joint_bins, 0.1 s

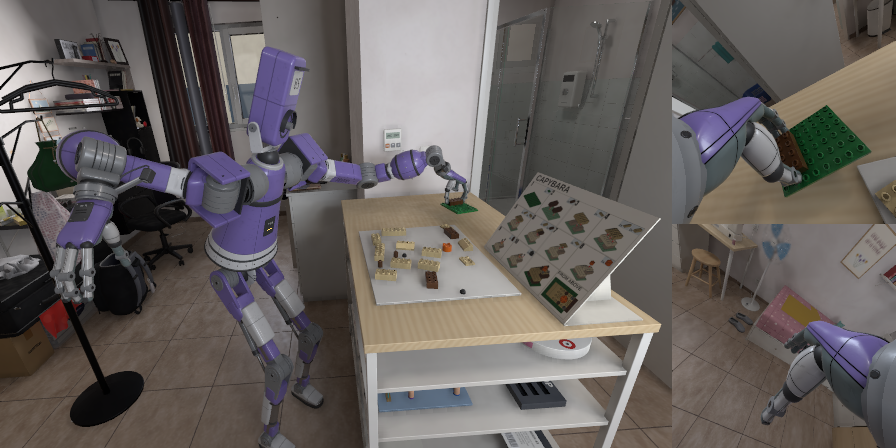R joints 87 142 -52 121 -88 68 -132, 208 -572 266, 0 0 -100, 54 -84 1, 96, tips 15 -12 123, 21 106 124, 4 106 125, -13 107 122. L joints 68 61 -13 66 36 -77 30, 536 623 88, 0 0 -100, -68 -73 0, 57, tips 15 -5 125, 24 -77 125, 6 -77 125, -10 -43 56. Torso joints 435. Base. Camera 854 -772 553, -52 77 -38, 84 54 -6

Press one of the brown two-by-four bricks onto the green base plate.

129 129 128 129 128 128 128 255 128 128 128 128 128 128 128 128 128 128 128 128 127 129 129 129 129 128 128 113 128 128 128 128 128 128 128 128 128 128 128 128 128 135 114 136
